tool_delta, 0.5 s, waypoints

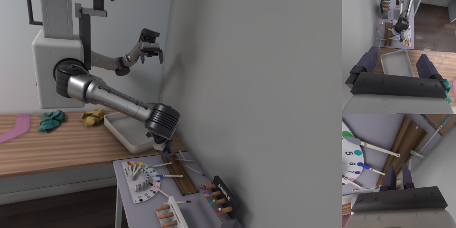R 82 719 974, 41 90 15, 44 -34 83, 18. L -60 308 1252, 26 60 -76, -95 4 -30, 94. Base. Camera 1614, 6 45 89, 99 -14 0

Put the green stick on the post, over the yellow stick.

R468574546498477417500 L500500500 B500500500
